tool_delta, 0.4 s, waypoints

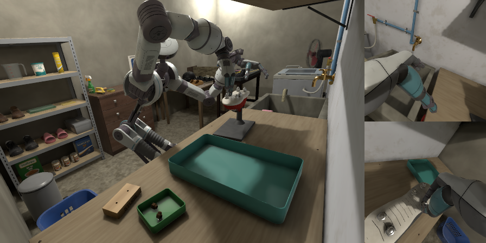R 231 244 979, 3 100 1, -14 2 -99, 3, tips 19 42 153, 24 74 154, 9 56 79. L 513 246 1364, 1 68 -73, -100 3 2, 119, tips 21 13 152, 30 -130 154, 6 -130 154. Camera 467, -3 37 93, 100 8 0

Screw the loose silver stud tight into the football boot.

R502501501499499501502t500498500i500501500m500500500 L500500501500500500500
